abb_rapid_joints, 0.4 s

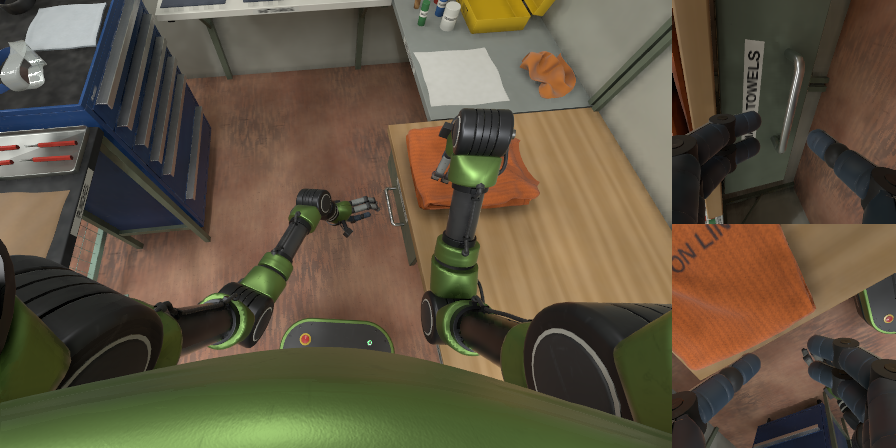R joints -2 8 131 -13 -94 -165, 518 -230 1003, 11 1 -99, -94 31 -10, 37, tips 0 -27 146, 12 27 147, -12 26 147. L joints -20 7 72 23 -63 -58, 528 -86 727, 31 -87 -39, -14 37 -92, 36, tips 0 27 145, 12 -26 146, -12 -26 147. Torso joints 608. Base. Head 3 66. Camera 93 3 1590, 41 2 -91, 5 -100 0
T_ROB_R: MoveAbsJ [-1.9,8.3,130.9,-12.6,-94.3,-165.2], vmax, fine, tool0;
T_ROB_R: g_MoveTo 36.9;
T_ROB_R: Set_thumb [0.0,-27.4,145.6];
T_ROB_R: Set_index [11.5,26.7,146.7];
T_ROB_R: Set_middle [-11.5,26.4,146.8];
T_ROB_L: MoveAbsJ [-19.9,6.8,72.4,23.0,-63.1,-57.8], vmax, fine, tool0;
T_ROB_L: g_MoveTo 36.1;
T_ROB_L: Set_thumb [0.0,27.1,145.5];
T_ROB_L: Set_index [11.5,-26.2,146.4];
T_ROB_L: Set_middle [-11.5,-26.2,146.6];
Set_torso [607.7];
Set_base [0.0,0.0,0.0];
Set_head [2.9,65.9];

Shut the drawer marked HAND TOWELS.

T_ROB_R: g_MoveTo 37.0;
T_ROB_R: Set_thumb [0.0,-27.3,145.4];
T_ROB_R: Set_index [11.5,26.8,146.6];
T_ROB_R: Set_middle [-11.5,26.8,146.7];
T_ROB_L: MoveAbsJ [-18.8,1.3,88.4,15.6,-77.3,-53.0], vmax, fine, tool0;
T_ROB_L: g_MoveTo 46.3;
T_ROB_L: Set_thumb [0.0,32.9,145.5];
T_ROB_L: Set_index [11.5,-32.1,146.4];
T_ROB_L: Set_middle [-11.5,-31.9,146.6];
Set_base [0.0,0.1,0.0];
Set_head [2.8,65.9];
